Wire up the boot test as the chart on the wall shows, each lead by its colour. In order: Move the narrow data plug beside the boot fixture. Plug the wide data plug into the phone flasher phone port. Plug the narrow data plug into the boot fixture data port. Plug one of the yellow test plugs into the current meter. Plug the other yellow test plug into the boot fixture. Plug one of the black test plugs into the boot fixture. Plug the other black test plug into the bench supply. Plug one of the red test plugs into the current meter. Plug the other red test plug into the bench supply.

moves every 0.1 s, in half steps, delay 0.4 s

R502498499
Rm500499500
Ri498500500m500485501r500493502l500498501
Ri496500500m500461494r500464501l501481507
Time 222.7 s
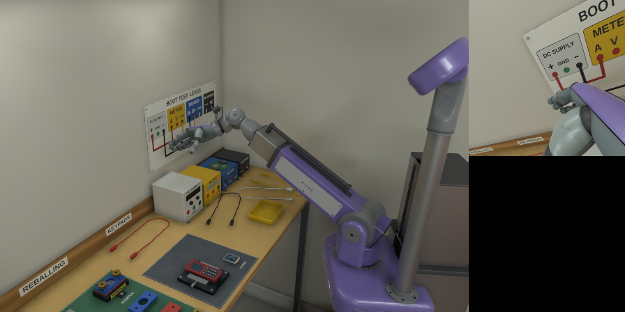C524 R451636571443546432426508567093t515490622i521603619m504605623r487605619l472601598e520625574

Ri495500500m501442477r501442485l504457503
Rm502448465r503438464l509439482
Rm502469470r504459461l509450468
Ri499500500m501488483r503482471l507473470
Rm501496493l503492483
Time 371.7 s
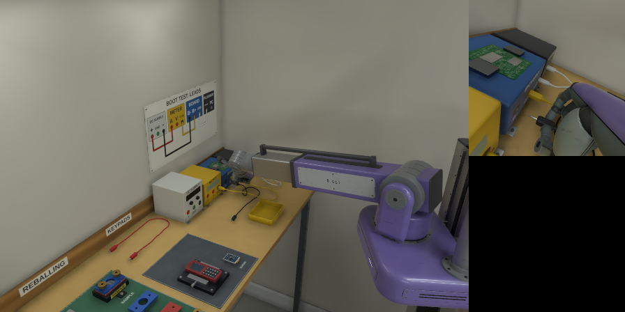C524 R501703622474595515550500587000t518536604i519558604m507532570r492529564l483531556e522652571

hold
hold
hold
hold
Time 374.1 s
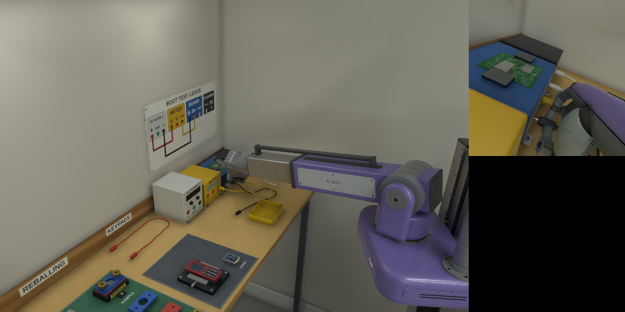C524 R495704625470594518551499586000t516537603i520558603m507532571r492529564l483531557e517653574

R484498504t506526476l501501500
R485496506
R486500508
R488504509500500500500
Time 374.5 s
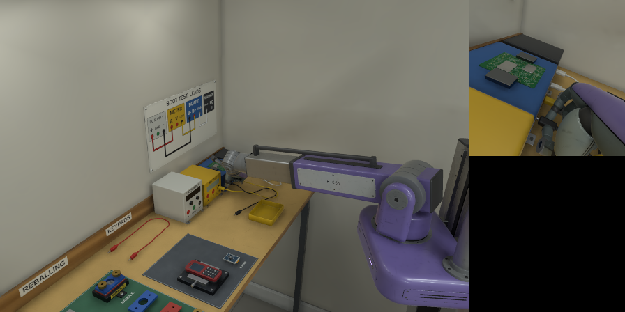C524 R494704625471594519552499585000t516538603i519558603m507532570r492529564l483530557e515654574

R487506505
R486508503
R485506501
R485504499
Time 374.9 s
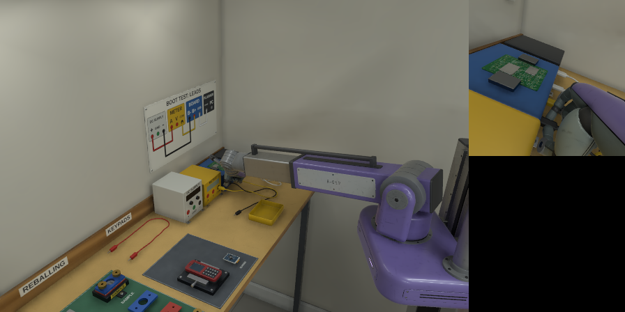C524 R493703626470594519553499585000t515538603i519558603m507532570r492529564l483531556e514653575

R485504501
R489504504t507525478i507473475
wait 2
R494502502499496498500
R502502499499494498500
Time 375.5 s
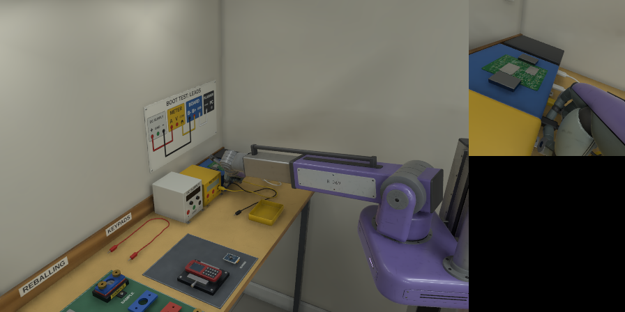C524 R492704626470593519553499585000t515538603i519559603m507532570r492529564l483531556e514654575

R506500498499494498500
R506500498
R506500498500498500500
hold
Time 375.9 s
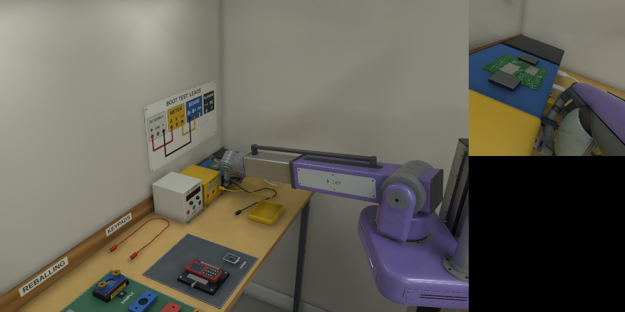C524 R493704626470594519552499585000t515539603i519559603m507532570r492529564l483531556e515653574

hold
Rt504523483i505478482
Rt501508495i501491495
Rt500499500i500501500r500499500
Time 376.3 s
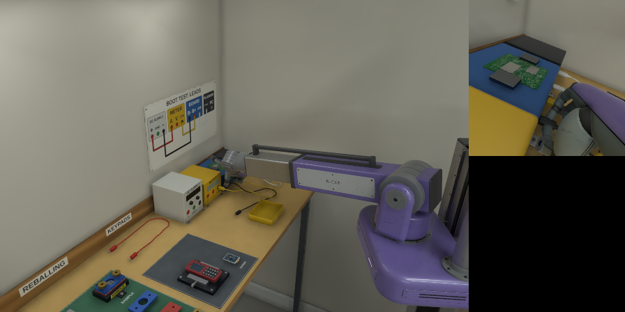C524 R493704626470594518550499587000t517538603i519559603m507532570r492529564l483531556e516653574

Rr500499500
Rt500499500i500501500r500501500
Rt500499499i500501500r500501500
Rt500497499i500502500
Rt499492501i499506501m500501505r499500503l500499504
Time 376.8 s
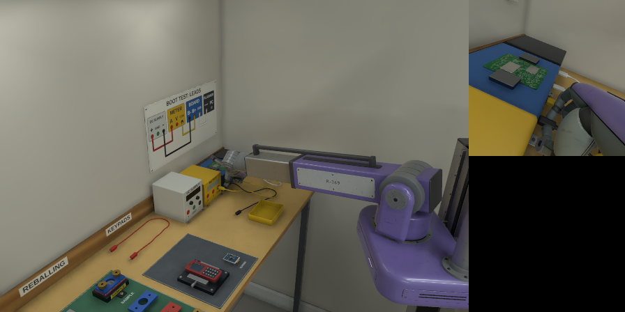C524 R493704626470594518550499587000t517537604i519560603m507532570r492529564l483531556e516653574

Rt499491501i499506501m500502509r499501507l499500504
Rt500495500i499503501m500502509l499500509
R502494499t501500500m500503509r500500503l500500505
R508478493500496500500m500501504r500501507l500501509
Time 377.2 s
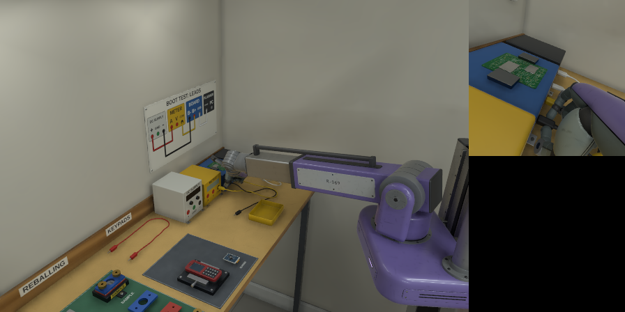C524 R494704625470594518550499587000t517533603i519563604m507533571r492529565l483531557e516653574

R518462485500490500500t501500500i500501500m500501503r500500505
R529450470497476499500t500499500m500501503
R535450457497460497500r499501502
R533462447496446495500
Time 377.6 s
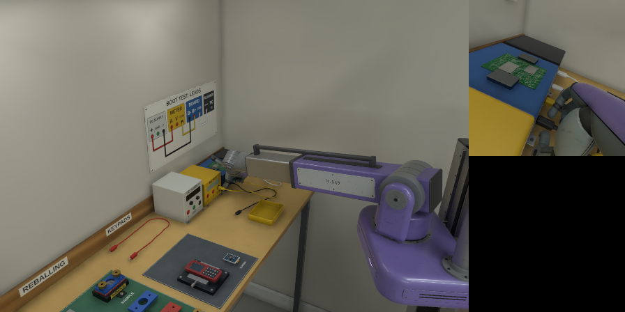C524 R494702625470594518549499587007t518529604i518566605m507535582r492530573l482531565e517652574

R527478442494440496500m499500502l500501501
R523490442493438494500
R519498439495438493500m500500502
R519504439495438491500
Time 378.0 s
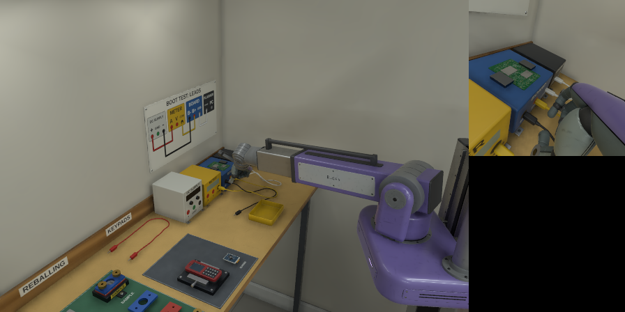C524 R500693616469595507525500597009t518528604i518567605m507536584r491531578l482532570e530643567

R517510438495436491500
R516514436494436490500
R514518435496438489500
R511520434497440486500
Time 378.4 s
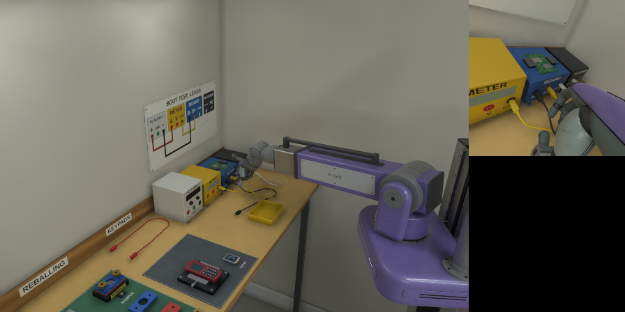C524 R505692603474596491481504598009t518528604i518567605m506536586r491532578l482532570e543641563

R509522439498446488500
R505522453496460491500
R500520468497474493500
R498512484
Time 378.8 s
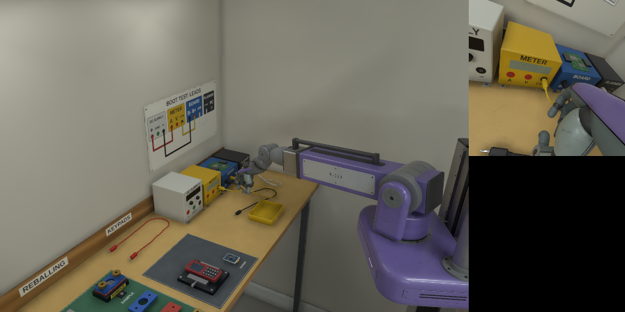C524 R508696590489597481441509580009t518528604i518567605m507536587r491532578l482532570e549642560

R500504494499496498500
hold
hold
R493512492501500504500
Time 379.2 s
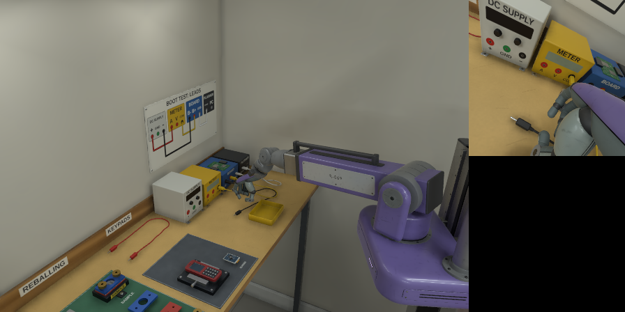C524 R509700582498598478426514566009t518528604i518568605m507536587r491532578l482532570e549643559

R485526484505498507500
R482538481507498508500
R485544482507500506500
R489540487
R496532495501500502500
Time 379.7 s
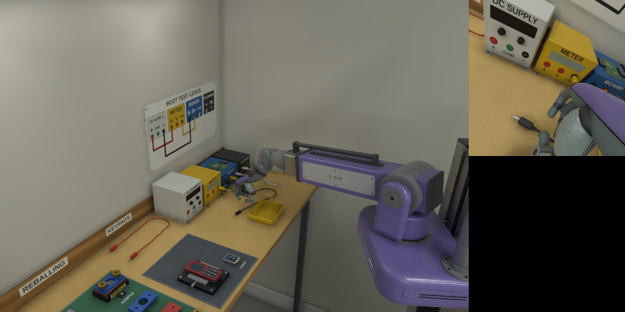C524 R508702581497598479426512566009t518528604i518568605m507536587r491532578l482532570e549646557

R500518500
hold
hold
Rt500504500i500498501
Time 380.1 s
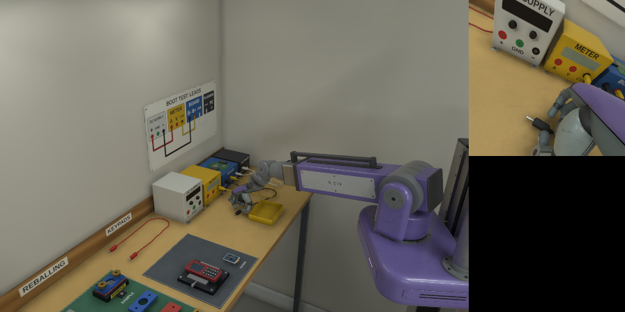C524 R504710578494598482425507566009t518528604i518568605m507536587r491532578l482532570e548654554

Rt500505500i500496500
hold
Ri500495500
Rt500502500i501496500
Ri501495500
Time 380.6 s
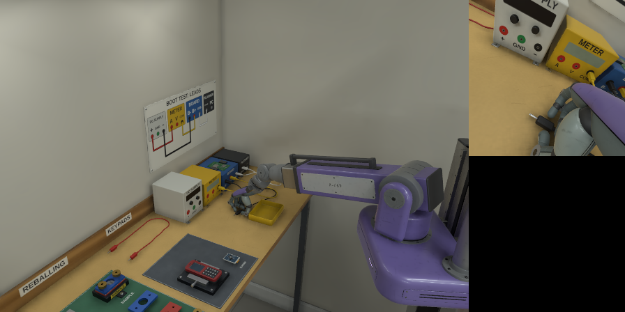C524 R504712578494598482425507566006t518530604i518566605m507536587r491532578l482532570e548654554

Rt500502500i501495499
Rt500503500i501495499
Rt500501498i500497498
Rt501507495i501493495m500499497r500499496l501499498
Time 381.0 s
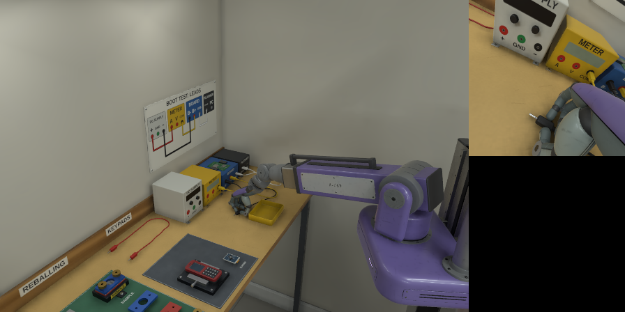C524 R504712578494598482425507566000t518534604i519561605m507536587r491532578l482532570e548654554

Rt501512492i502488491m500498496l502499496
Rt502513493m500498496r501499496
Rt502514493i503487492m500498496r501499496l502500496
Rm500498496r500499496l502500496
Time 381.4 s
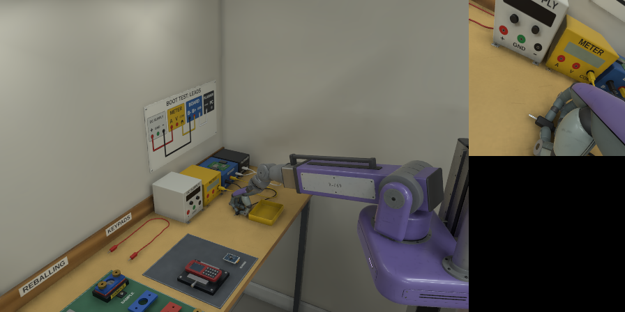C524 R504712578494598482425507566000t517534604i519558604m507536587r491532578l482532570e548654554

Rm500499496r500499496
Rt502514491m500499496r500499496l501499496
Ri503487491m500499496r500499496l500499496
R500494500m500499496r500499496
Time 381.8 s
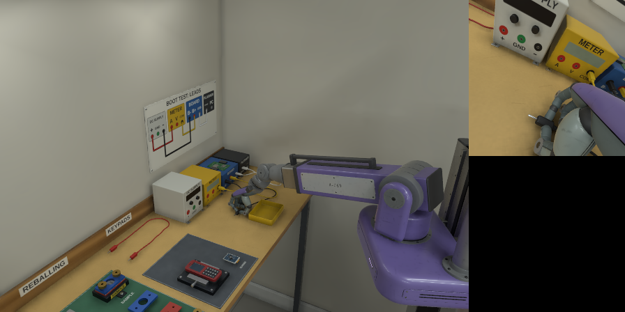C524 R504712578494598482425507566000t518536604i519557603m507534582r492530574l483531565e548654554

R500484500m500499496r500499496l500500497
R497476499501504502500m500499496r500499496
R492474497501514502500
R485474495501528504500m500500497r500500497l500501499
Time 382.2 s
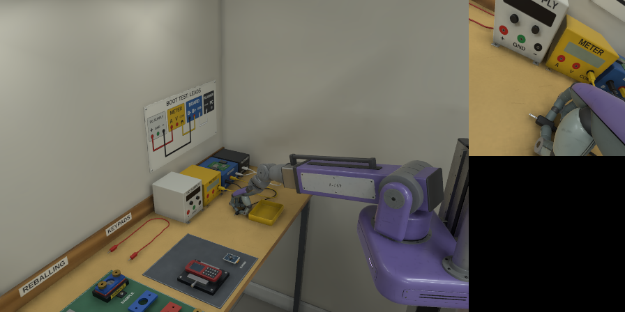C524 R504711578494598482425507566000t518536604i519557604m507532576r492529569l483530559e548654554

R476474494501542504500
R469476493501552504500
R465480492501556504500m500501498r500501498
R465486492501558504500
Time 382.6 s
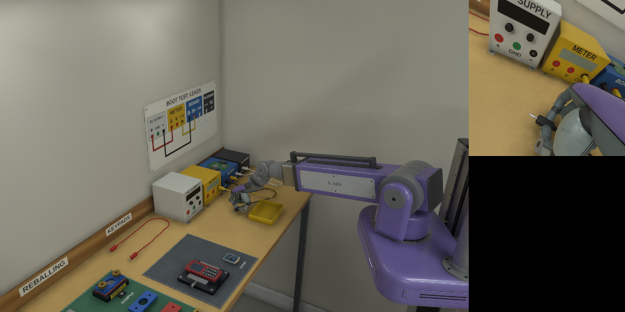C524 R503706578491598484432506573000t518536604i519557604m507531572r492528566l483531557e546650551

R465488492503558503500
R463490493503560503500
R463492493503558501500
R461496494502558499500
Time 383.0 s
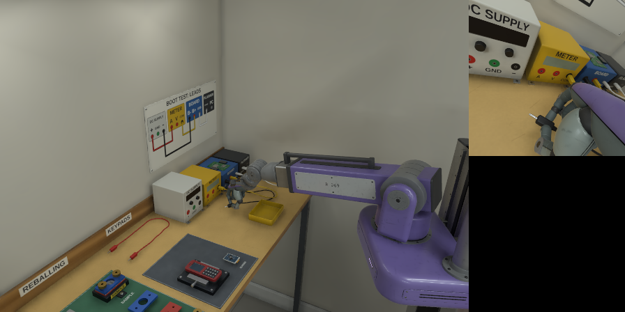C524 R496702577483598490465504594000t518537604i519557604m507532570r492529564l483531556e537648543

R461498494503558497500
R460502496503558497500
R460506496501554497500
R463510499499544498500
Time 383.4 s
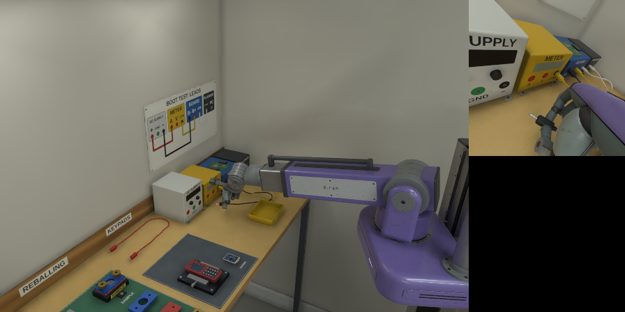C524 R488701576480598500506502600000t518537604i519557604m507532569r492529564l483531556e521647536

R470510501499530498500
R482508503499518498500
R493502503
hold
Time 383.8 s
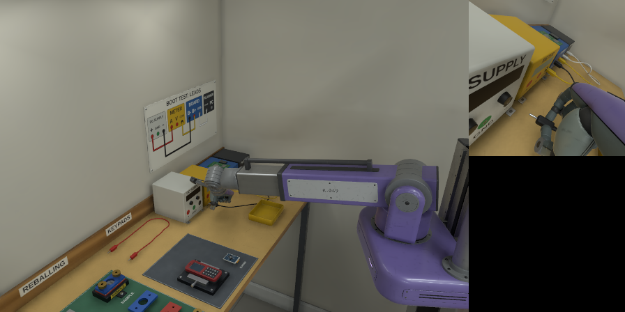C524 R479702575483598508543500590000t518537604i519557604m507532569r492529564l483531556e502649534

hold
hold
R491500505500502500500
R484500508498506501500
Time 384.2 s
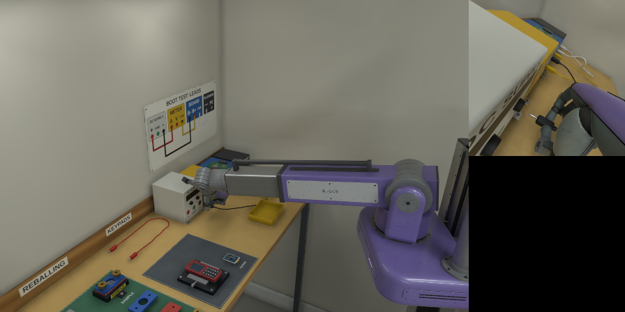C524 R477703576485598509550500587000t518537604i519557604m507532569r492529564l483531556e496650535

R480500510498506501500
R484500508498504501500
R486500508
R490498506
R495498504
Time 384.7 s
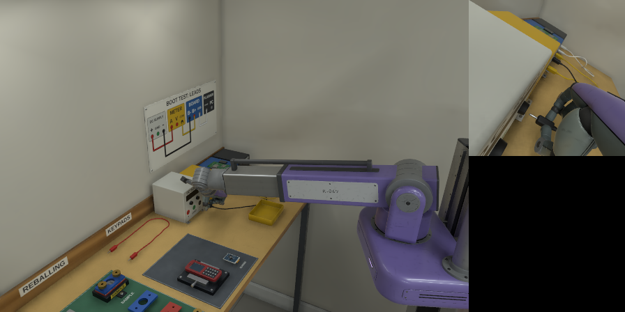C524 R474703577485598509552501585000t518537604i519557604m507532569r492529564l483531556e493650537

R499498503
hold
hold
R496498501500502500500t503521484i505480485m500500502l501500502
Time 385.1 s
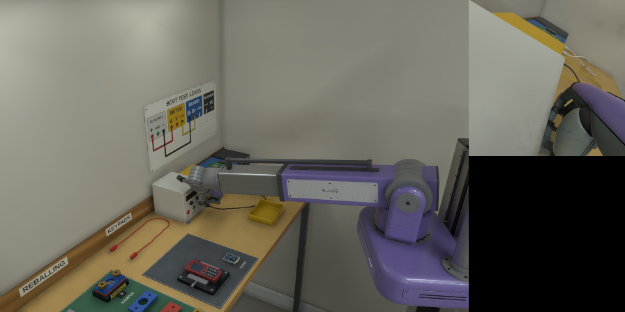C524 R472704578485598508553501585000t518537604i519557604m507532569r492529564l483531556e490650539

R494498502t505529474i507474475
R493500505i507474474m500500501l501500501
R492502507500502500500t505530472i507473473
R491504505m500500499
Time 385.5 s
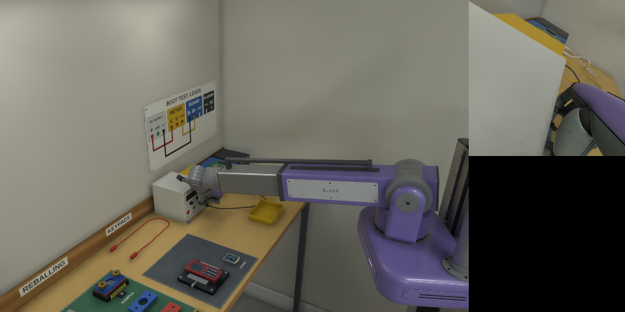C524 R472704579485598508553501585000t518537604i519557604m507532570r492529564l483531556e490650539

R490504502
R487502501500502500500
R485498499
R486496503t507528474
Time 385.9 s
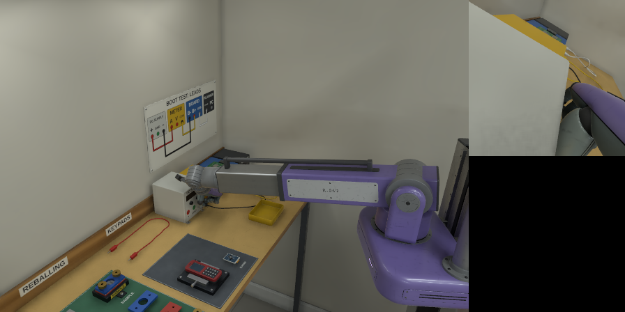C524 R470704579485598509555501584000t517537604i519558604m507532571r492529564l483531557e488651540

R488498507500500500500
R490500508500502500500
R488504509
R488506507
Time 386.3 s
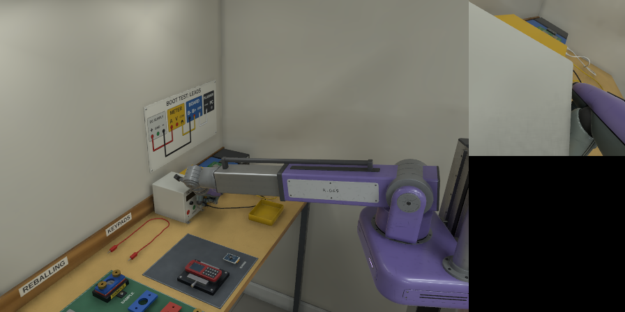C524 R469704579485598509556501583000t515539603i519559604m507532570r492529564l483531557e486650540

R487508505t508527475i508471471
R488506502
R487504501
R489502504
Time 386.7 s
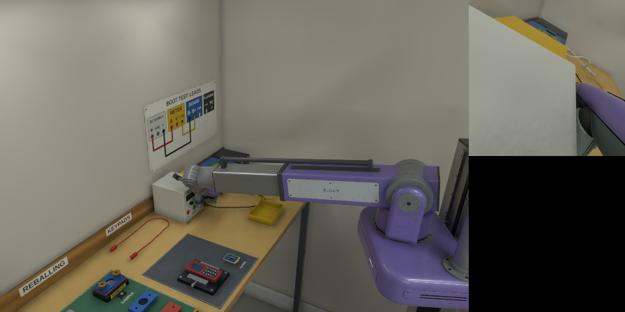C524 R468703580485598510557501582000t514539603i519559604m507532570r492529564l483531557e485651540

R490502506
hold
hold
R500502504500494500500t505515489i504482488
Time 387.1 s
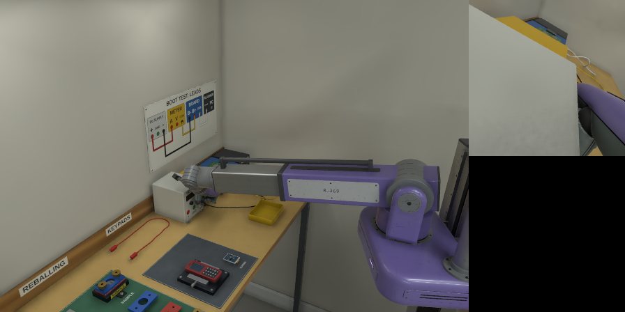C524 R468704580485598510557501582000t514540603i519561603m507532570r492529564l483531557e485651540

R507500502499490498500t501500500i500501500r500500501
R507500502t499500500i500501500r500501500
R506500500500496500500t499500499i500502500r500500499
R511500496501498504500t499500499i500501500r500500499
R521500492505498507500t500499499i500501500
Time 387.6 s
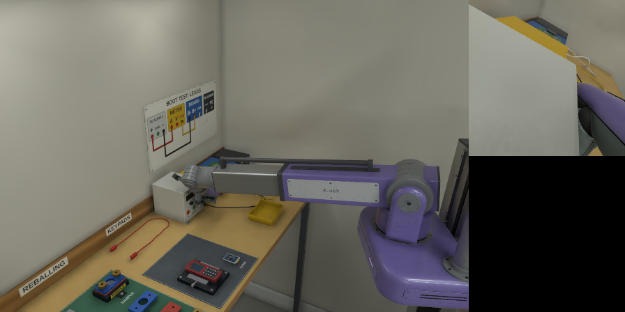C524 R468703580484598510555501583000t515539603i519560603m507532570r492529564l483531557e487650540

R524500491506496510500t499497501i499503501
R522500491506496510500
R514500492t500497500i500501500m500500502r500500501l500500501
Rt502497500m500501508r499500503l500499505
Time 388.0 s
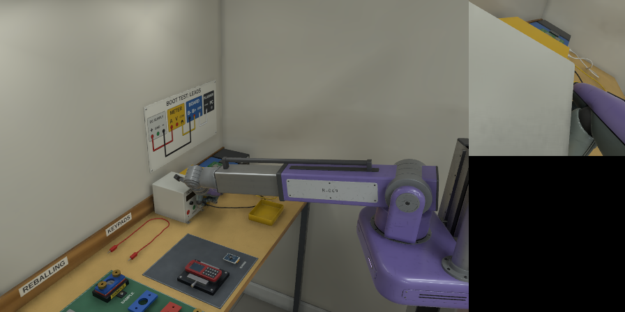C524 R470704579483598510553501585000t514538603i519562604m507532570r493529565l483531557e490651538

R502498499t503497500i500499500m500502509r499499506l499500509
Rt504501501m499504514r499502512l499501513
Rt502504500i500496500
Rt501504500
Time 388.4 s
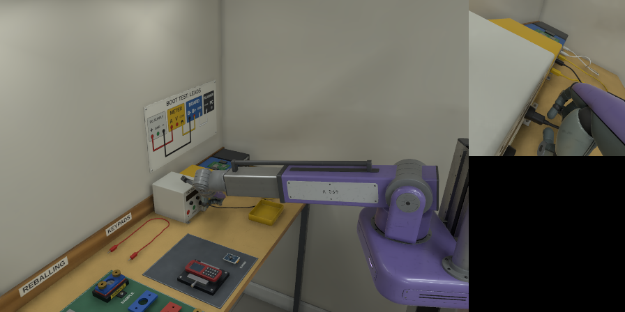C524 R473704578478597513551501586000t513535603i518565604m507532571r493529566l483531557e496651536

Rt501503500i501496500m500501503l500501502
Ri501496499
Rt500501500i500496499
Rt500502500i500495499
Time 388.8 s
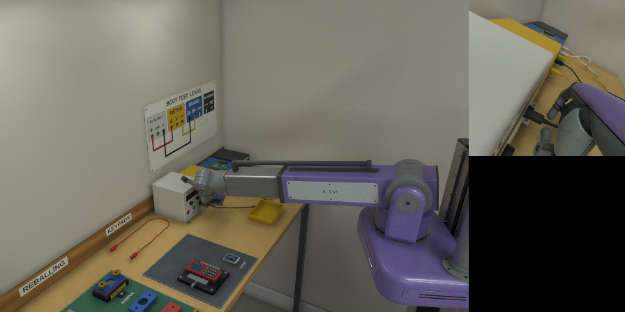C524 R473704578478597513551501586000t517535604i518562604m506536585r492531578l482532570e496651536

Rt500502500
Rt500503500i500501500
Rt500500499i500499500
Rt502511493i503488492m500499498r500500497l501500499
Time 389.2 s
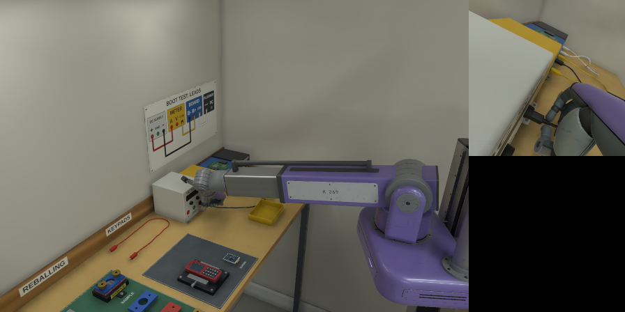C524 R473704578478597513551501586000t518537604i519558604m506536587r492531579l482532570e496651536

Rt504521482i506478481m500498496r500499496l501499496
Rt505529474i507474472m500498496r500499496l502499496
R498498501i507475473m500498496r500499496l502499496
R495498504m500498496r500499496l502500496
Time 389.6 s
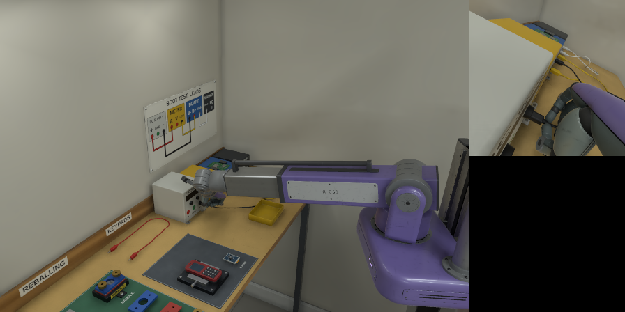C524 R473704578478597512551501586000t517539604i519557604m506536587r492531579l482532570e496651536

Rm500498496r500499496l501499496
R493500505t507526476i506477477m500499496r500499496l501499496
R491502504t507526475m500499496r500499496l500499496
R489502504m500499496r500499496
